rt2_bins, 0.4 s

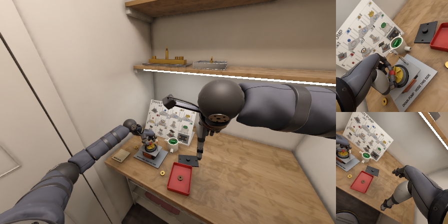R 441 35 382, 0 0 -100, 100 0 0, 96, tips 15 -12 123, 21 106 124, 4 106 125, -13 107 122, -28 104 102. L 608 355 103, -1 0 -100, -91 41 0, 4, tips 18 -33 106, 18 -60 109, 7 -44 65, -10 -41 58, -21 -40 53. Base. Camera 136 35 652, 81 33 -48, 38 -93 0

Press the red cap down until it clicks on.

0 128 128 128 128 128 128 0 128 128 128 128 128 128 128 128 128 128 128 128 128 128 128 128 128 128 128 128 128 243 127 135 131 126 118 133 128 128 129 128 128 129 127 128 128 128 128 128
